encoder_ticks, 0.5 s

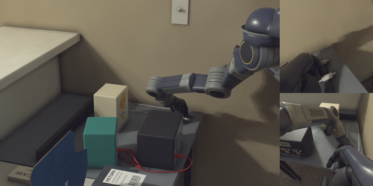R joints -10 13 -2 107 34 -92 9, 399 4 157, -34 44 -83, 89 44 -13, 10, tips 17 29 106, 18 65 108, 6 44 74, -10 40 66, -22 39 60. L joints -19 54 60 26 -5 -78 -74, 550 15 -3, -33 -16 -93, -44 90 0, 8, tips 18 -30 106, 18 -64 108, 6 -44 75, -10 -40 66, -21 -39 60. Torso joints 625. Base. Camera -587 1222 831, 70 -59 -39, -64 -77 0
1935,2198,2020,3268,2429,999,2152,10,17,29,106,18,65,108,6,44,74,-10,40,66,-22,39,60,1830,2658,2731,2349,1989,1157,1201,8,18,-30,106,18,-64,108,6,-44,75,-10,-40,66,-21,-39,60,625,0,0,2048

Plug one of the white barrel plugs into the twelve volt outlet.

1935,2198,2020,3267,2429,999,2152,11,17,28,106,17,65,108,6,44,74,-10,40,66,-21,39,60,1838,2659,2727,2334,1985,1160,1198,1,18,-35,106,19,-59,108,6,-44,75,-10,-41,66,-21,-39,60,625,0,0,2048
